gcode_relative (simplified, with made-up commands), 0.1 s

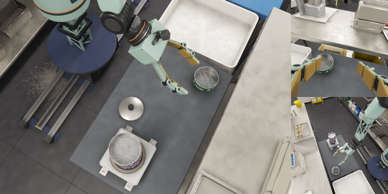R 817 -219 150, 76 9 -64, 12 -99 1, 120. Camera 869 -639 983, -16 30 -94, 87 49 0

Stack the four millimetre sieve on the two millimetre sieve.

G91 G1 X2.6 Y15.1 Z-12.5 A-0.1 B-0.2 C1.3 S119.6
